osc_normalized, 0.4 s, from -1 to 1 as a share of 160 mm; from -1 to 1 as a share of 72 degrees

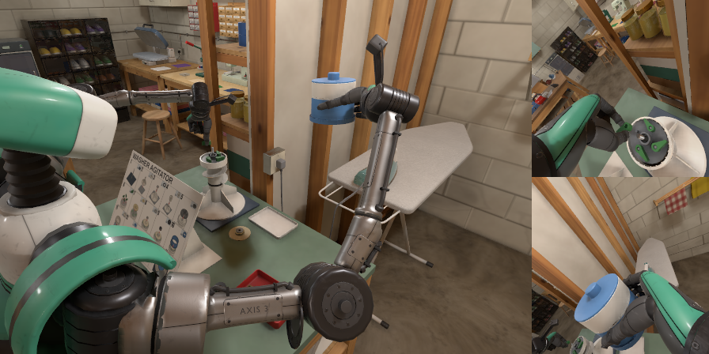R 624 -152 522, 8 93 -37, 100 -9 -1, 91, tips 14 -11 123, 20 95 126, 3 95 126, -13 93 122, -28 94 107. L 581 355 281, 1 0 -100, -44 -90 0, 0, tips 15 -35 124, 16 -56 126, 7 -44 65, -10 -42 57, -22 -41 53. Base. Camera -12 -542 738, 61 61 -50, 71 -71 0

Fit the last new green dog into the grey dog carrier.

[0.000, 0.000, 0.000, 0.000, 0.000, 0.000, -0.59, 0.000, 0.000, 0.000, 0.000, 0.000, 0.000, 0.000, 0.000, 0.000, 0.000, 0.000, 0.000, 0.000, 0.000, 0.000, -0.003, -0.001, -0.151, 0.000, 0.000, 0.000, 1.00, 0.001, 0.013, 0.005, 0.000, -0.012, 0.006, 0.000, -0.001, 0.010, 0.000, 0.007, 0.014, -0.005, 0.008, 0.014, 0.000, 0.000, 0.000]
